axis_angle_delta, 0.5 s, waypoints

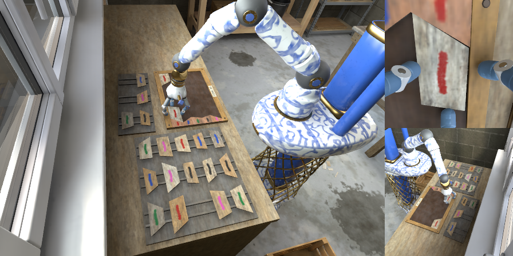R 524 -199 18, 10 6 -99, 86 -51 6, 67, tips 0 -42 146, 37 21 146, -36 20 147. Base. Camera 693 548 781, -23 -61 -76, -97 24 10

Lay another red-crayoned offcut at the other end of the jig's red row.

position: -0.4 -0.2 -0.1; rotation: 0.81 0.47 -0.34 0.2; gripper: 6.8; thumb: 0.0 0.2 0.1; index: 0.0 0.0 0.0; middle: -0.3 0.5 0.0
base: 0.0 0.0 0.0
